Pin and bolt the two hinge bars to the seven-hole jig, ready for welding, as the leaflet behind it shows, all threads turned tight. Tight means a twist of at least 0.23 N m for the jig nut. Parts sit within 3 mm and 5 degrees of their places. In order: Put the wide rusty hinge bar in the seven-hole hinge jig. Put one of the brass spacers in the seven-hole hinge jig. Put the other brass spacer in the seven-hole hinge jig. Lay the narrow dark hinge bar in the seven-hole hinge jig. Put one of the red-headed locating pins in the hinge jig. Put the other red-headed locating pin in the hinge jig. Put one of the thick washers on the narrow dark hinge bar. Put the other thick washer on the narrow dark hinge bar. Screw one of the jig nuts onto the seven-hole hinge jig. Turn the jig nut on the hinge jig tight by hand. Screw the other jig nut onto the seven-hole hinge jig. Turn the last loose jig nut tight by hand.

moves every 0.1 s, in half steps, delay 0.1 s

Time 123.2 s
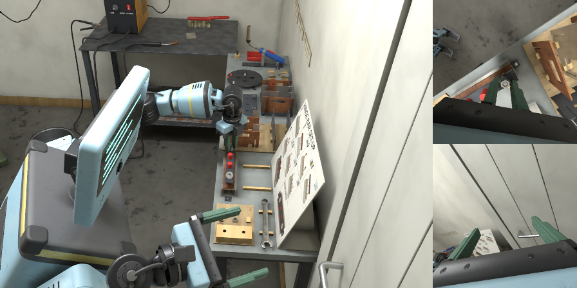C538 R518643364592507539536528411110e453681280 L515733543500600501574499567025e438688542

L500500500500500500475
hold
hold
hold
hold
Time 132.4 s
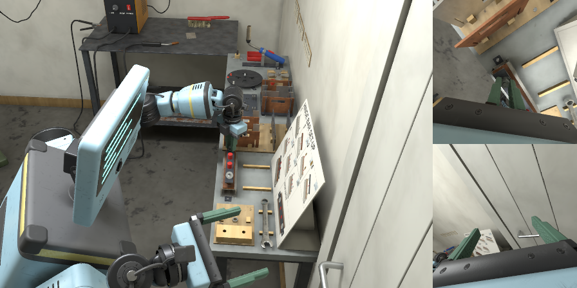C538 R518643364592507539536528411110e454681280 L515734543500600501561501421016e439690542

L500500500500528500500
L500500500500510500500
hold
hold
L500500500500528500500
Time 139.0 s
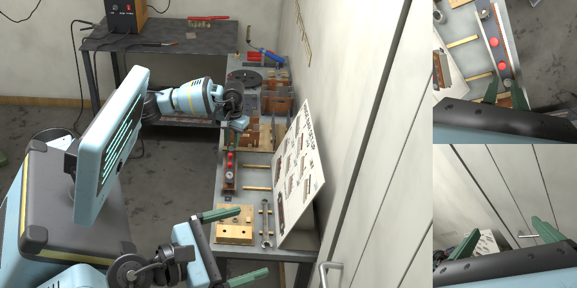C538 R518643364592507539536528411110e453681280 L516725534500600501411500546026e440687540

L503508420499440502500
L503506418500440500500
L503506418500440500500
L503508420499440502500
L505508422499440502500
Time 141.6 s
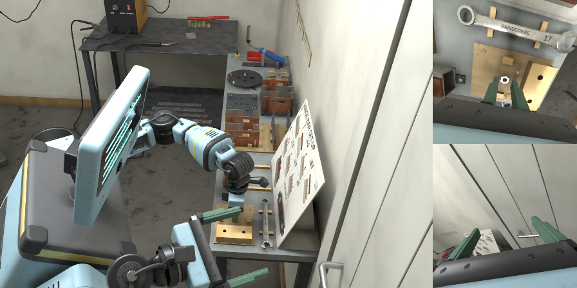C538 R518643364592507539536528411110e453681280 L518748470500600500493500400026e459693520

L498512499e499500502
hold
hold
L502498501500500500474
hold
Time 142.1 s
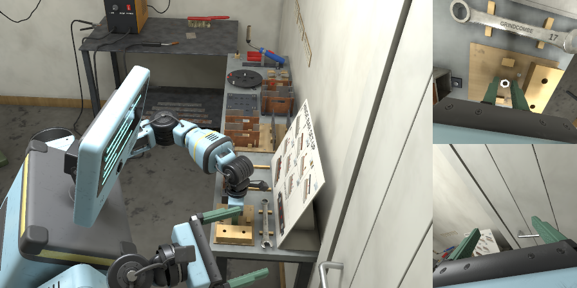C538 R518643364592507539536528411110e453681280 L518750470500600500492500400026e459693520

hold
hold
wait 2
L498482499
L499464502500498500500
L498456511500486500500
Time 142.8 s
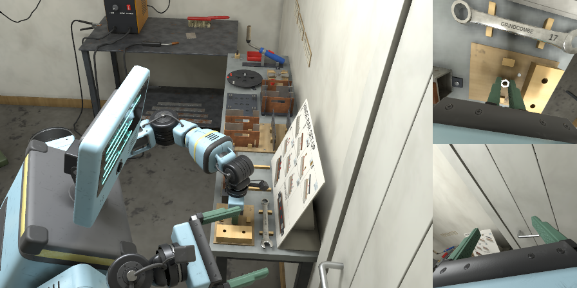C538 R518643364592507539536528411110e453681280 L518748470500600500493500400016e459691520

L497458524500470500500
L497464537500456500500
L494470546500446500500
L492472549500442500500
L493472550500442500500
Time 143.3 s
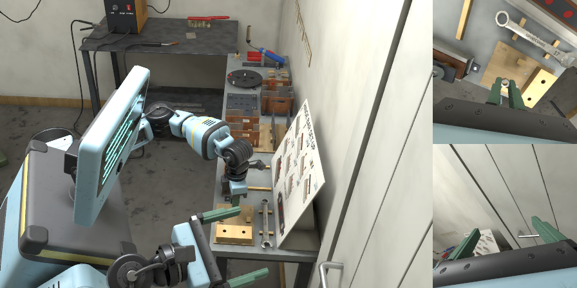C538 R518643364592507539536528411110e453681280 L517738479500600500530500404016e454686526

L495472549500442500500
L495474549500442500500e476480521
L493474550502442501500e474480520
L492472549502442501500e476482519
L492474549500442500500e479488518
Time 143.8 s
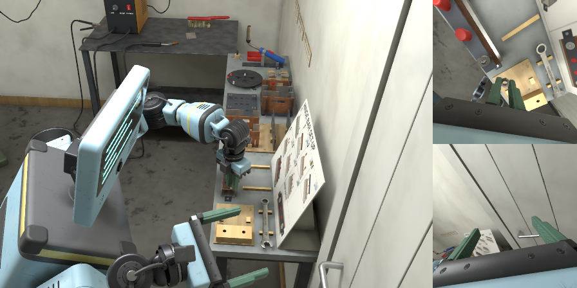C538 R518643364592507539536528411110e453681280 L515730493500600500576500435016e447682532

L495474549500440500500e477486517
L494484543500440500500
L495492536500444500500
L497508524500450500500
L498518511500460500500
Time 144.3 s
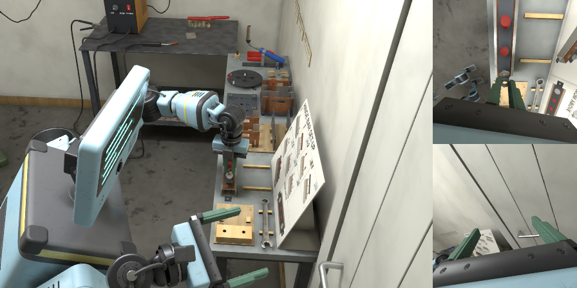C538 R518643364592507539536528411110e453681280 L514726504501600500599499484016e443680536

L500516503500478500500
L500506500500492500500
hold
L500500500
hold
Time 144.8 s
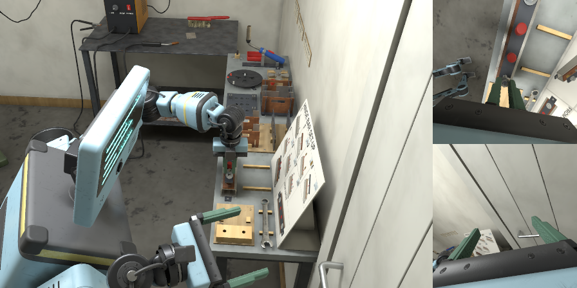C538 R518643364592507539536528411110e453681280 L513728505501600500600499499016e442681536

L502506501
L500510500500500503500
L500512500
L500514500
L501518498
L501514498
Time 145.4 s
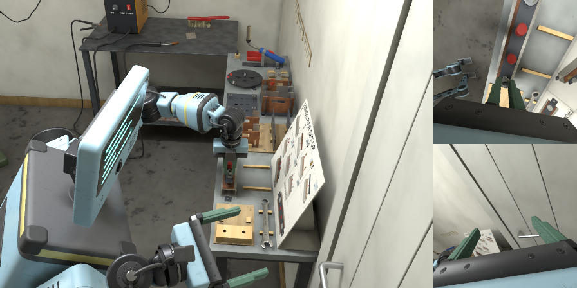C538 R518643364592507539536528411110e453681280 L513730505500600500600500499016e443681536

hold
hold
L500514500500546500500
L500514500500592500500
L502514501500608500500e500510503
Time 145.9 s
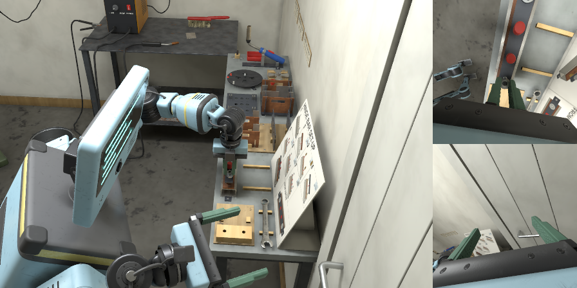C538 R518643364592507539536528411110e453681280 L513730505501600501597500476016e443683537

L502514501500610500500e502508501
L500514503500610500500e500510503
L500514503500610500500
L500514503502610501500
L500516503502610501500
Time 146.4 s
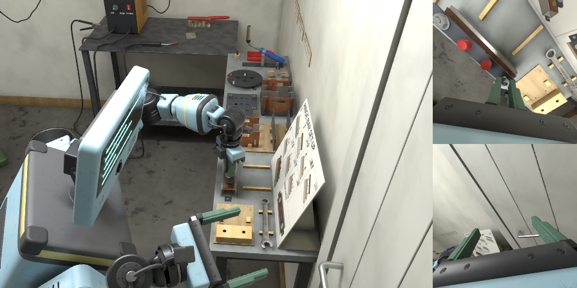C538 R518643364592507539536528411110e453681280 L513730505501600500530500405016e443684537

L500516503500610500500
L500516503500604500500
L500516503500578500500
L500516503499552502500e503504500
L502516501499540502500
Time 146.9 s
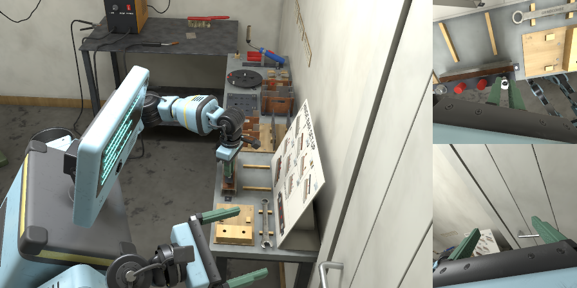C538 R518643364592507539536528411110e453681280 L513730505501600500447501415016e443686537

L502516501502538501500
L502516501500538500500
L502516501499542502500
L502516501499568502500
L502516501500590500500
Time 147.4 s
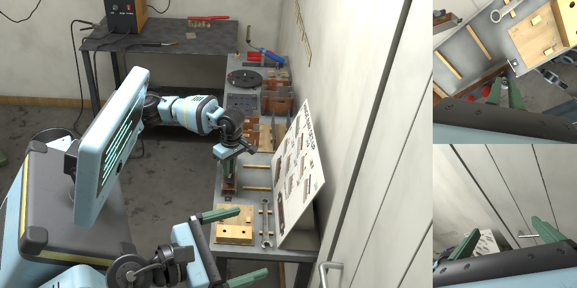C538 R518642364592507539536528411110e453681280 L513730505500600500419500442016e444687537

L502516501500576500500
L500516503499552502500
L500516503502540501500e499504502
L500516503502538501500
L500516503502538501500
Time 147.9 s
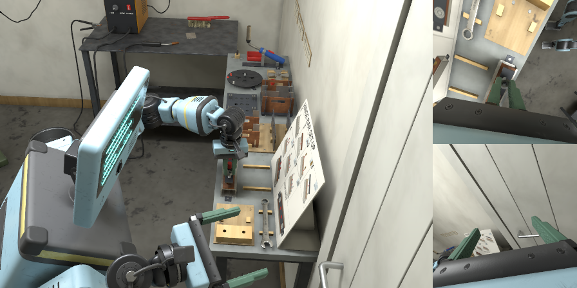C538 R518642364592507539536528411110e453681280 L513730505501600501400501495016e444687537

L500516503499542502500
L500516503499566502500
L500516503502594501500e502508501
L500516503503606500500e500506500
L500516503500604500500e500508503
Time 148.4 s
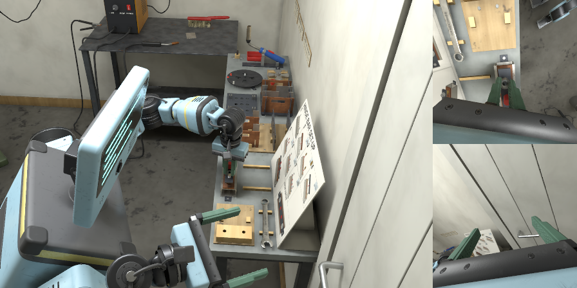C538 R518642364592507539536528411110e453681280 L513730505500600501416500555016e444688537

L500516503499580502500
L502516504502552501500
L502516504502540501500
L502516501500538500500
L502516501500536500500
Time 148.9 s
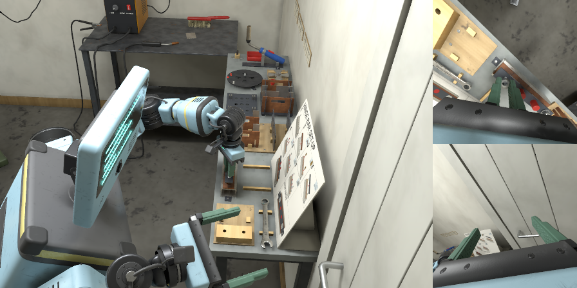C538 R518642364592507539536528411110e453681280 L513730505500600501462500593016e444689537

L502516501499536502500
L502516501499538502500
L502516501500538500500
L502516501500538500500
L502516501500536500500
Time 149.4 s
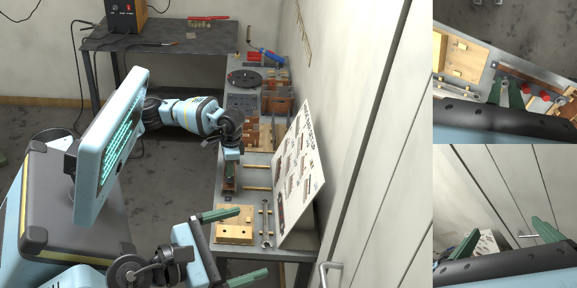C538 R518642364592507539536528411110e453681280 L513730505501600501495499600016e444690537

L502516501499536502500
L502516501499534502500
L502516501500522500500
hold
hold
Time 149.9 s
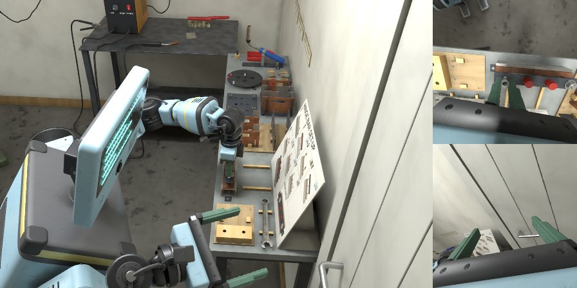C538 R518642364592507539536528411110e453681280 L513730505501600501521499598016e444690537

L502514501500502503500
L500512503
L499510502
L497510503
L496510502
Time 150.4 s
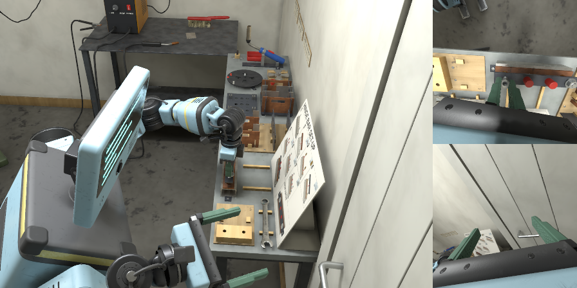C538 R518643364592507539536528411110e453681280 L513730505500600501522499598016e444690537

L495510503
L495510503
L495510503
L496510502
hold
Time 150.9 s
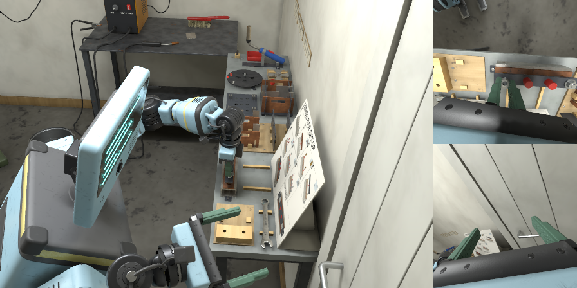C538 R518643364592507539536528411110e453681280 L513730505501600501522499598016e444690538

hold
L496510502
L493510502
L493510502e493498505
L493510502
L496504502
L496504502
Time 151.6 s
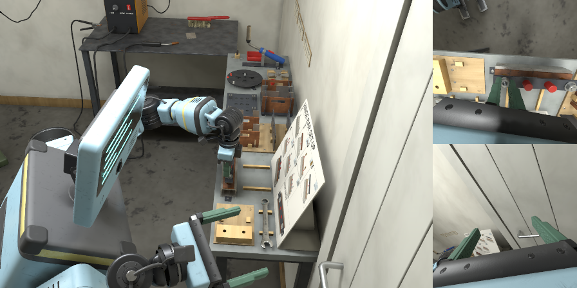C538 R518642364592507539536528411110e453681280 L512731505500600501522499598016e443690539

L496504502
hold
hold
hold
L500496500
L500490500500492500500
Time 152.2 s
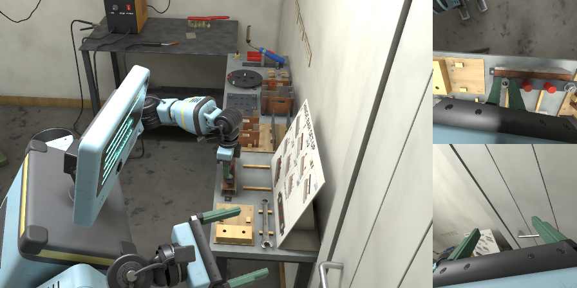C538 R518643364592507539536528411110e453681280 L511731506500600501522499598016e443690539

L503488500500452500500
L506494500500410500500
L507498498500392500500
L506498500500390500500e501488496
L506496500500388500500
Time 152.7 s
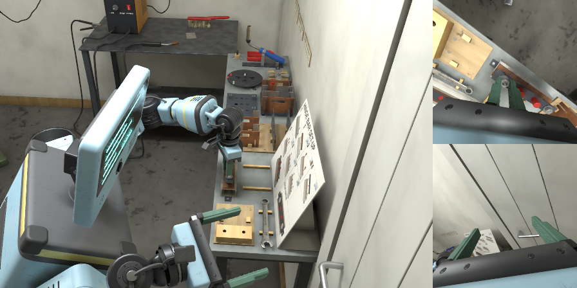C538 R518643364592507539536528411110e453681280 L512729505500600501448499585016e443688538

L506496500500388500500
L507498498500388500500
L506498500500388500500
L503500500500388500500
L501500498500388500500e494488500
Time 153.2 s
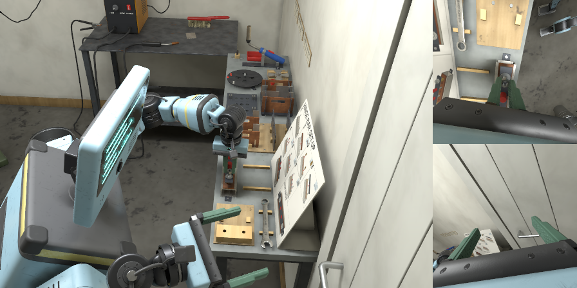C538 R518643364592507539536528411110e453681280 L514728505500600500400500496016e444687537

L500500500500388500500
L500500500500388500500
L500502500500386500500
L500500500500386500500
L500498500500388500500
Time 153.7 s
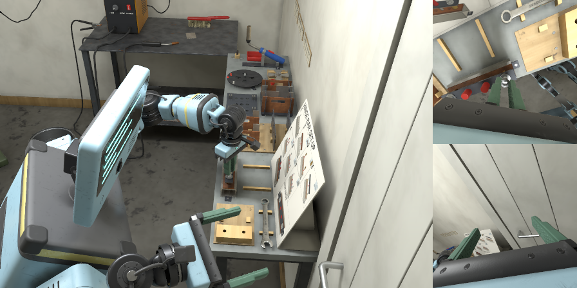C538 R518643364592507539536528411110e454681280 L514729505500600500456500410016e444685537

L500500500500388500500e500486497
L500500500500388500500
L498500499500388500500
L500500500499388502500
L500500500499388502500
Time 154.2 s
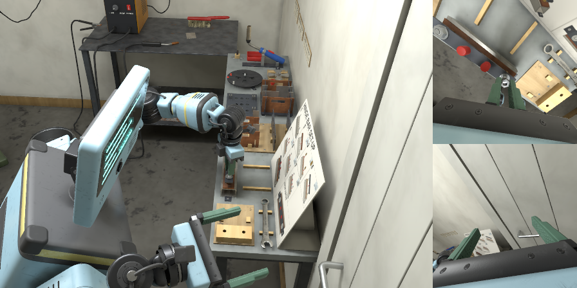C538 R518643364592507539536528411110e453681280 L514728505500600500557500418016e443682536

L500500500502388501500e498486496
L500500500502388501500
L500500500500388500500
L500500500500394500500
L500500500500434500500
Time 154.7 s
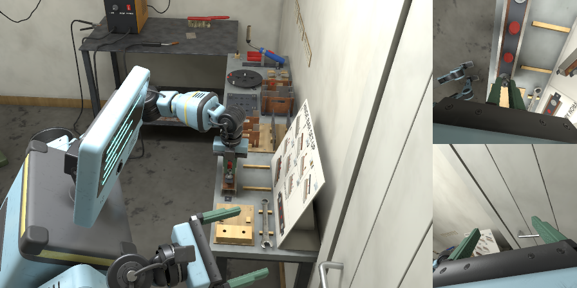C538 R518643364592507539536528411110e453681280 L514728505500600501600500508016e443680536

L500500500500478500500
hold
L500500500
L500500500500498500510
L498506499
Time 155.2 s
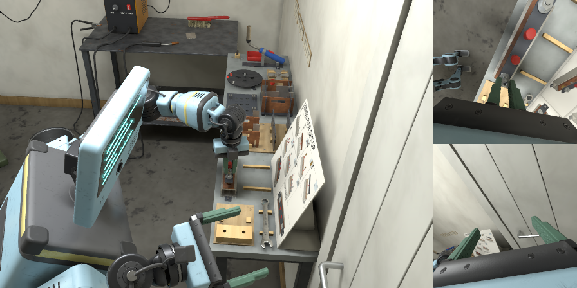C538 R518643364592507539536528411110e453681280 L514728505500600501598500518023e443679536

L498514499
L500516500
L500512500
L500508500500502500490
hold
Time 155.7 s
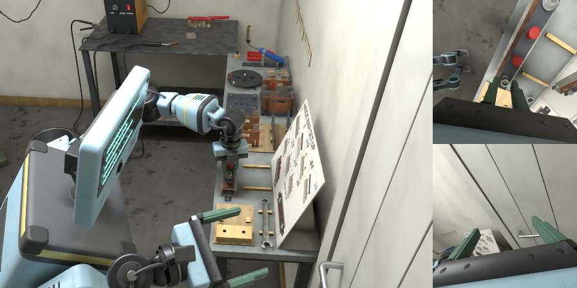C538 R518643364592507539536528411110e453681280 L513732505500600501598500518020e443681536

hold
hold
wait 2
L500502500500542500492
L500502500500586500492e503504500
L500502500500602500492
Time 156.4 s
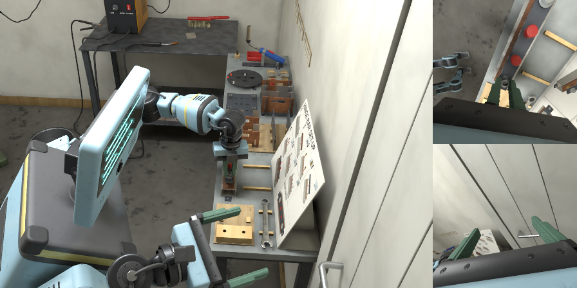C538 R518643364592507539536528411110e453681280 L513732505500600501600500496017e443681536

L500502500500604500500
L500502500500604500500
L500502500498604499500
L500502500498604499500e502504501
L500502500500604500500
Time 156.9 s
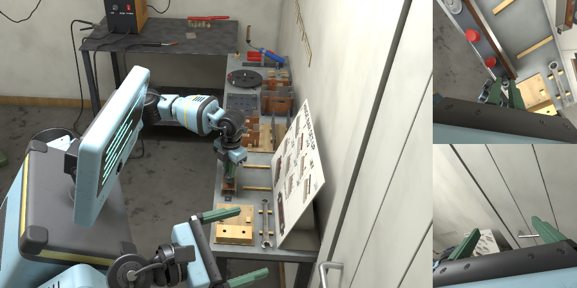C538 R518643364592507539536528411110e453681280 L513732505500600501552500415016e443684537

L501502498500604500500
L501502498500604500500
L501502498498602499500
L501502498498602499500e499502502
L501502498500604500500
